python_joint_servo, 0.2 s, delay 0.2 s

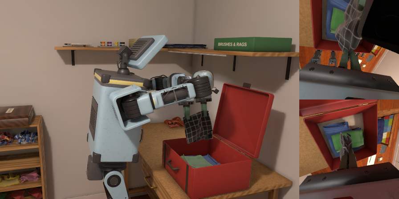R joints 115 17 -99 83 -80 102 64, 477 -112 368, 0 -26 -97, 0 -97 26, 3. L joints 101 4 -80 94 94 -84 91, 363 -112 357, 0 -26 -96, 1 -96 26, 9. Torso joints 517. Base. Camera -309 -1415 767, 31 93 -21, 95 -32 2
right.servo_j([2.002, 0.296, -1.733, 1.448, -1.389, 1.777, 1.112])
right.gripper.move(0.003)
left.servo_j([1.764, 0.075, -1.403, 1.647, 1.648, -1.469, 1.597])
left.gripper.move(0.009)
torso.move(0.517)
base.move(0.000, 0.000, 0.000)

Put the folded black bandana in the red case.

right.servo_j([2.003, 0.292, -1.733, 1.445, -1.389, 1.778, 1.113])
right.gripper.move(0.000)
left.servo_j([1.764, 0.079, -1.402, 1.652, 1.648, -1.468, 1.597])
left.gripper.move(0.005)
base.move(0.000, -0.038, 0.001)
